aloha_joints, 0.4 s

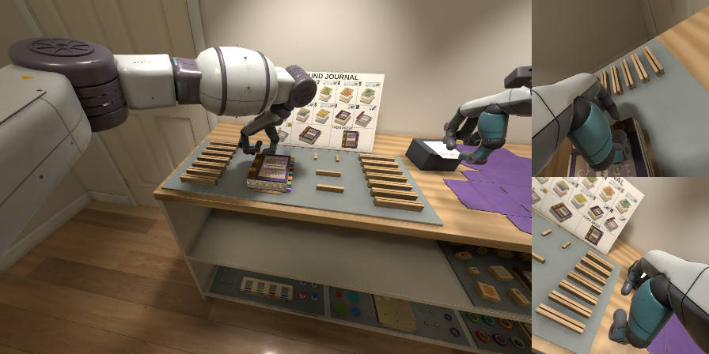R joints 151 70 -101 114 -104 71 -133, 741 -351 172, 0 0 -100, 100 -1 0, 16, tips 24 33 133, 26 84 136, 9 54 93. L joints 138 24 -104 80 85 -113 150, 838 146 58, 0 -5 -100, 15 -99 5, 11, tips 24 -36 133, 26 -80 135, 9 -54 92. Torso joints 271. Base. Camera 266 16 413, 78 15 -61, 18 -98 0
[2.402, 0.414, -1.819, 1.391, 1.491, -1.970, 2.621, 0.09, 0.024, -0.036, 0.133, 0.026, -0.080, 0.135, 0.009, -0.054, 0.092, 2.629, 1.218, -1.768, 1.982, -1.821, 1.235, -2.324, 0.13, 0.024, 0.033, 0.133, 0.026, 0.084, 0.136, 0.009, 0.054, 0.093, 0.271, 0.000, 0.000, 0.000]

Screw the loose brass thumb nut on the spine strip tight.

[2.402, 0.414, -1.819, 1.391, 1.491, -1.970, 2.620, 0.03, 0.024, -0.040, 0.133, 0.026, -0.075, 0.135, 0.009, -0.054, 0.092, 2.629, 1.218, -1.768, 1.982, -1.821, 1.235, -2.324, 0.13, 0.024, 0.033, 0.133, 0.026, 0.084, 0.136, 0.009, 0.054, 0.093, 0.271, 0.000, 0.000, 0.000]
